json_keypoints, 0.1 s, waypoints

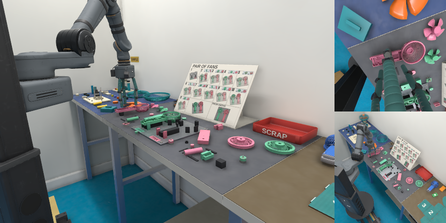R 539 -29 63, 0 -1 -100, 99 -14 0, 73. Base. Camera -408 -688 319, 88 40 -26, 40 -91 -3
{"arm": {"points": [539.4, -27.9, 182.8, 493.5, -22.0, 62.7, 585.4, -35.0, 62.9]}, "base": [0.0, 0.0, 0.000]}

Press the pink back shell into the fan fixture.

{"arm": {"points": [539.4, -27.7, 162.0, 493.7, -22.1, 41.9, 585.7, -34.9, 42.2]}, "base": [-0.4, -0.6, 0.000]}
